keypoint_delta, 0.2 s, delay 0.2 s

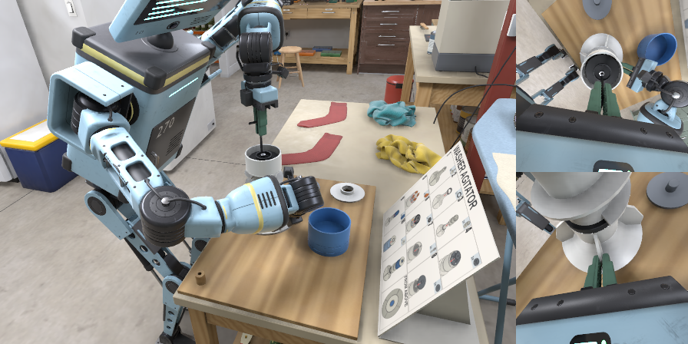R 24 623 796, -29 75 60, 90 0 43, 5. L -11 389 867, 1 100 0, 46 -1 -89, 5. Camera 1443, -3 51 86, 100 5 0

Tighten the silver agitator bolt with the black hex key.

R500500500504500502495500498 L500508500497500505503500495
